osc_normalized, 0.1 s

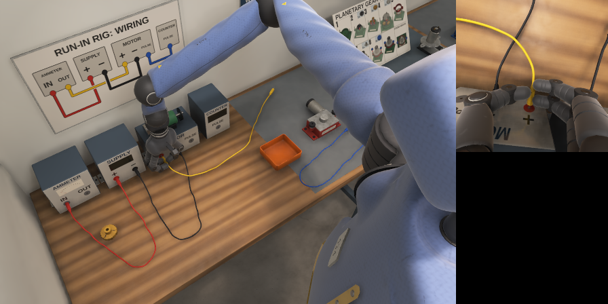R 731 -449 36, 5 -2 -100, 55 84 0, 2, tips 0 -13 158, 15 11 159, -15 12 160. Base. Camera 241 258 1142, 21 -58 -79, -95 -30 -3

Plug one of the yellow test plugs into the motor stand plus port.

[0.011, -0.007, 0.003, 0.000, 0.000, 0.000, 1.00, 0.000, 0.000, 0.000, 0.000, 0.000, 0.000, 0.000, 0.000, 0.000, 0.000, 0.000, 0.000]
